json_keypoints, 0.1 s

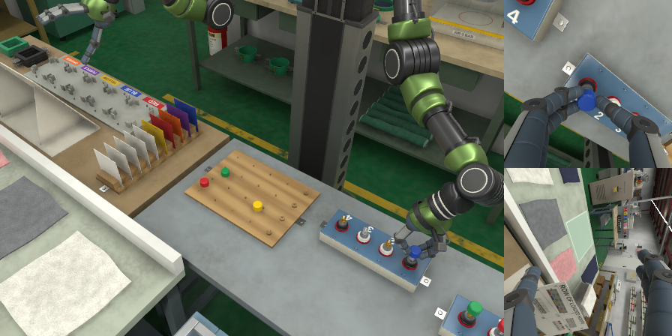R 648 -362 402, 87 -22 -44, 43 -11 90, 126, tips 0 -75 146, 12 74 147, -12 74 147. L 464 569 84, 0 0 -100, 54 -84 0, 15, tips 0 17 145, 12 -14 146, -12 -16 147. Base. Camera 1138 626 897, -56 -45 -69, -61 79 -1
{"right": {"points": [543.6, -336.1, 454.8, 617.2, -354.5, 336.5, 679.4, -369.9, 467.8], "thumb": [0.0, -74.9, 145.6], "index": [11.5, 73.7, 146.7], "middle": [-11.5, 73.7, 146.7]}, "left": {"points": [464.1, 568.3, 204.1, 473.0, 553.9, 84.1, 454.4, 583.2, 84.2], "thumb": [0.0, 16.8, 144.8], "index": [11.5, -14.2, 145.9], "middle": [-11.5, -16.0, 146.6]}, "base": [0.0, 0.0, 0.000]}

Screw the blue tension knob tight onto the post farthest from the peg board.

{"right": {"points": [544.0, -335.8, 454.7, 617.5, -354.2, 336.4, 679.7, -369.7, 467.7], "index": [11.5, 73.6, 146.8], "middle": [-11.5, 73.6, 146.8]}, "left": {"points": [464.1, 568.9, 203.9, 469.3, 560.4, 83.9, 458.3, 577.6, 84.0], "thumb": [0.0, 1.4, 138.4], "index": [11.5, -3.2, 141.6], "middle": [-11.5, -3.9, 142.1]}, "base": [0.0, -0.1, 0.000]}
